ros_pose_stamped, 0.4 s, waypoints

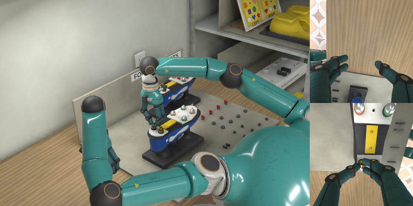R 486 183 181, -1 0 -100, -93 -36 1, 3, tips 0 -11 145, 12 9 147, -12 10 147. L 349 457 177, 0 -1 -100, 91 41 0, 62, tips 0 40 145, 12 -39 146, -12 -39 147. Base. Camera -741 850 1076, 76 -42 -50, -51 -86 -5
right_pose: {position: {x: 0.4864, y: 0.1826, z: 0.1812}, orientation: {x: 0.825, y: -0.565, z: -0.002, w: 0.003}}
right_gripper: {position: 0.0034}
right_thumb: {thumb_x: 0.0000, thumb_y: -0.0109, thumb_z: 0.1452}
right_index: {index_x: 0.0115, index_y: 0.0091, index_z: 0.1470}
right_middle: {middle_x: -0.0115, middle_y: 0.0099, middle_z: 0.1468}
left_pose: {position: {x: 0.3494, y: 0.4573, z: 0.1770}, orientation: {x: 0.545, y: 0.838, z: -0.003, w: 0.004}}
left_gripper: {position: 0.0623}
left_thumb: {thumb_x: 0.0000, thumb_y: 0.0404, thumb_z: 0.1451}
left_index: {index_x: 0.0115, index_y: -0.0391, index_z: 0.1464}
left_middle: {middle_x: -0.0115, middle_y: -0.0389, middle_z: 0.1466}
base: {forward: 0.0000, left: 0.0000, turn_left: 0.000}

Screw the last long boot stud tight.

right_pose: {position: {x: 0.4855, y: 0.1818, z: 0.1811}, orientation: {x: 0.521, y: -0.854, z: 0.001, w: 0.002}}
right_gripper: {position: 0.0000}
right_thumb: {thumb_x: 0.0000, thumb_y: -0.0050, thumb_z: 0.1426}
right_index: {index_x: 0.0115, index_y: 0.0031, index_z: 0.1443}
right_middle: {middle_x: -0.0115, middle_y: 0.0056, middle_z: 0.1451}
left_pose: {position: {x: 0.3492, y: 0.4576, z: 0.1769}, orientation: {x: 0.545, y: 0.838, z: -0.003, w: 0.004}}
left_gripper: {position: 0.0628}
left_thumb: {thumb_x: 0.0000, thumb_y: 0.0406, thumb_z: 0.1451}
left_index: {index_x: 0.0115, index_y: -0.0394, index_z: 0.1464}
left_middle: {middle_x: -0.0115, middle_y: -0.0393, middle_z: 0.1466}
base: {forward: 0.0000, left: 0.0001, turn_left: 0.000}
